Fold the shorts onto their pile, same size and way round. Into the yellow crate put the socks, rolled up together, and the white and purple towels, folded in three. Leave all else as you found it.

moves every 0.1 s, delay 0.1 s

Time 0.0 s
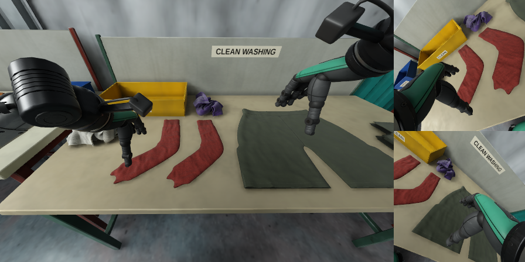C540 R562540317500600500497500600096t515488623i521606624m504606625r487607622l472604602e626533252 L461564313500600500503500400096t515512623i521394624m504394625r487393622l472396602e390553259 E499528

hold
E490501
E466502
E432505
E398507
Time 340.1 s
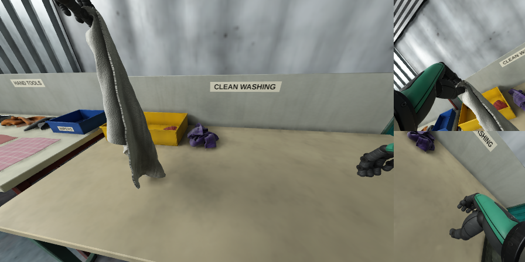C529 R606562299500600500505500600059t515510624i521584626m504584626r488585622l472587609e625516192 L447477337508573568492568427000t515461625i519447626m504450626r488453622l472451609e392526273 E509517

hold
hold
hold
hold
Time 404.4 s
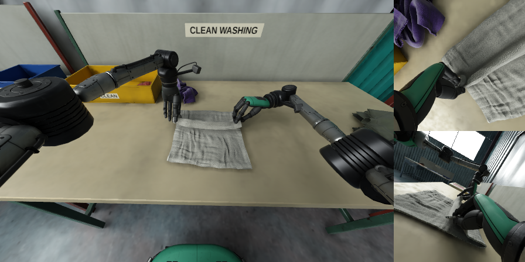C546 R546589353440577477421439502000t517538626i525552626m504548626r488547622l472549609e587555286 L480588355500573432500432427000t515462626i519447626m504452626r488453622l472451609e440533295 E500534

R499508502501500499500 L500510502
R500507501502501499500 L500509502
R500505501 L500506502
R501503501501501500500 L500504502
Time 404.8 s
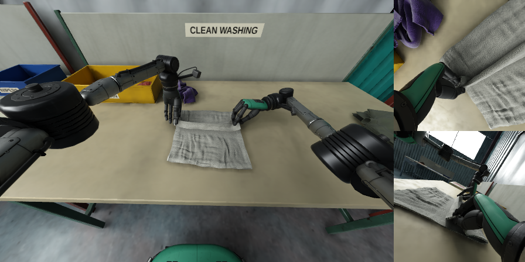C546 R546592354441578479420439501000t517538626i525552626m504548626r488547622l472549609e582554288 L480592355500573432500432427000t515462626i519447626m504452626r488453622l472451609e441535295 E500534

hold
R500501500 L500501500
hold
hold
R500499500
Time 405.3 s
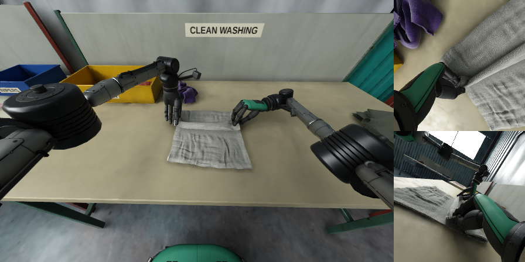C546 R546593354440578479421439501000t517538626i525552626m504548626r488547622l472549609e582554288 L480593356500573432500432427000t515462626i519447626m504452626r488453622l472451609e442536295 E500534

Rt500517493i495490496m500499498r499504500l499504501 L500499500t501483493i501509496m500501497r499496501l499496500
R500499500t499502498i497503500m500510500r499513500l499510501 L500498500t500498497i502495500m500490499r499489501l499488501
R500498500t499491499i497512500m500516500r500516500l499517501 Lt500509499i501489499m500484499r500484501l500485500
Rt500489499i499514500m500516500r501511500l501512500 L500498499t499511500i501486500r501489500l500488500
R501498500t500488500i498514499r501508500l501506499 L499498499t500512501i500490499m500490501r501492499l501494499
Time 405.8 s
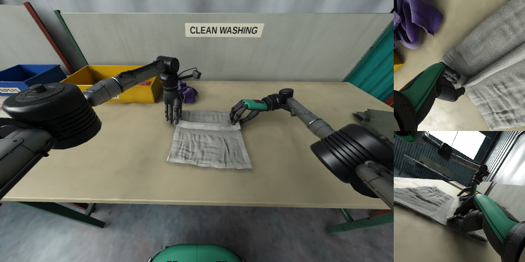C546 R546592355440578479420439501009t515535624i522558626m504560625r487560622l471562610e582554288 L480593356500573432500432427010t515465624i521440626m504440625r487440623l471439610e442535295 E500534

R503497500502501497500t500495500i499505499m500503500l501504499 L497497499503500500500t500505500i500496499r500495499l501495500
R504496499504503495500i500500499 L494496498505500500500t500501500l501497500e478494497
R506496498504503495500t500501500i500498500 L492496497505500500500
R507497497504503496500e523502488 L492497497504500500500m500501500
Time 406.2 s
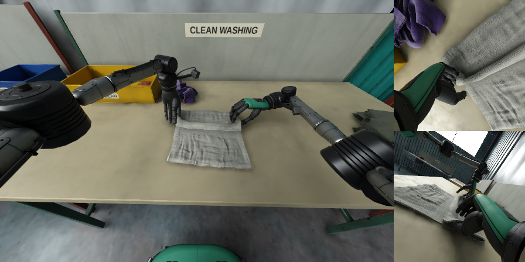C546 R547592355444581483418443501023t515528624i521566625m504566625r488566622l472567609e587556286 L479592355500576435500435424024t515472624i521434625m504434626r488434622l472433610e438534294 E500534

R508498499503502497500 L492499499503500500500i500500501
R509498499502503498500 L491498499503500500500
R508498500501503498500 L491498499503500500500
R509498499501503497500 L491498499503500500500i500501500
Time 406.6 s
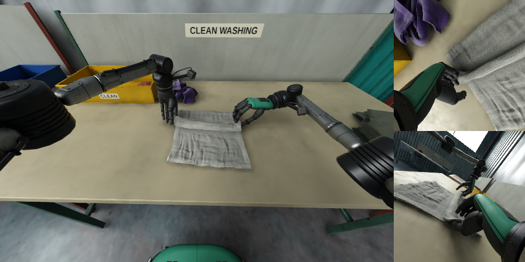C546 R551591354447584488416447503022t515528624i521566625m504565625r488566622l472568609e594556282 L475591355500579439500439421023t515472625i521434626m504435626r488434622l472432610e431533293 E500534

R509498498501502497500 L491498499503500500500
R511499498502503497500 L490498499
R511499499502503497500 L490499499502500499500
R511499499 L491499499503500499500
